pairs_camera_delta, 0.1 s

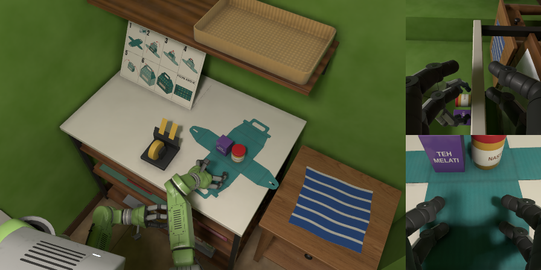R 43 146 1364, 51 -12 85, 76 53 -38, 66, tips 19 -41 146, 18 41 146, -18 41 146, -18 -41 146. L -117 308 1289, 100 0 -1, 1 57 82, 34, tips 18 25 147, 18 -25 147, -18 -25 147, -18 25 147. Base. Camera 1232, -1 -57 -82

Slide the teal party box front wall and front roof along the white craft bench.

R: position x=-1 y=+16 z=-2 rotation rx=-0.6 ry=-0.1 rz=+0.2 grip=+1 thumb thumb_x=+0 thumb_y=+0 thumb_z=+0 index index_x=+0 index_y=+1 index_z=+0 middle middle_x=+0 middle_y=+5 middle_z=+0 ring ring_x=+0 ring_y=+1 ring_z=+1 | L: position x=+0 y=+0 z=+0 grip=+1 thumb thumb_x=+0 thumb_y=+1 thumb_z=+0 index index_x=+0 index_y=+1 index_z=+0 middle middle_x=+0 middle_y=+1 middle_z=+0 ring ring_x=+0 ring_y=+0 ring_z=+0 | base forward=+0 left=+0 turn_left=+0.0
